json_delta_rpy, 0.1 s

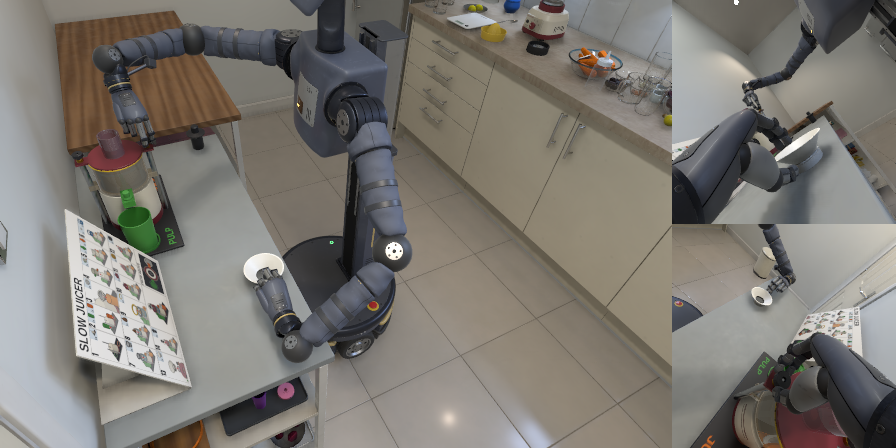R 557 -146 1013, -1 0 -100, -15 99 0, 19, tips 12 29 124, 25 60 124, 4 65 126, -10 42 56, -22 42 51. L 365 320 786, 0 -81 -59, 0 59 -81, 30, tips 15 -24 124, 23 -69 126, 6 -69 125, -10 -40 66, -21 -39 60. Base. Camera 559 1033 1718, -34 -63 -69, -90 44 4

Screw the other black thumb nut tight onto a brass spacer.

{"right": {"position": {"x": 0.9, "y": 0.2, "z": 8.9}, "rotation": {"roll": -0.1, "pitch": -0.2, "yaw": -0.2}, "grip": 0.26, "thumb": {"thumb_x": 0.2, "thumb_y": -2.4, "thumb_z": -0.4}, "index": {"index_x": 0.0, "index_y": 2.2, "index_z": 0.1}, "middle": {"middle_x": -0.2, "middle_y": 2.4, "middle_z": -0.4}}, "left": {"position": {"x": 0.2, "y": -4.1, "z": -2.9}}}
